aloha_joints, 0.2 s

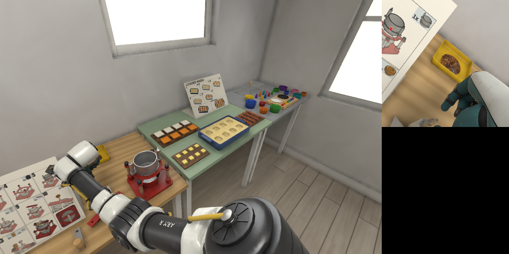R joints 46 1 56 -12 -67 20, 674 -268 158, 0 0 -100, 95 -32 0, 12, tips 15 28 124, 15 66 125, 6 43 74, -10 41 66, -21 39 59. Torso joints 445. Base. Camera 39 -79 747, 43 -71 -56, -86 -52 0
[0.801, 0.009, 0.983, -0.203, -1.168, 0.343, 0.13, 0.015, 0.028, 0.124, 0.015, 0.066, 0.125, 0.006, 0.043, 0.074, -0.010, 0.041, 0.066, -0.021, 0.039, 0.059, 0.445, 0.000, 0.000, 0.000]

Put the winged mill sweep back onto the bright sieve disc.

[0.796, 0.010, 0.945, -0.206, -1.126, 0.352, 0.13, 0.015, 0.027, 0.124, 0.015, 0.066, 0.125, 0.006, 0.043, 0.074, -0.010, 0.041, 0.065, -0.021, 0.039, 0.059, 0.445, 0.000, 0.000, -0.001]
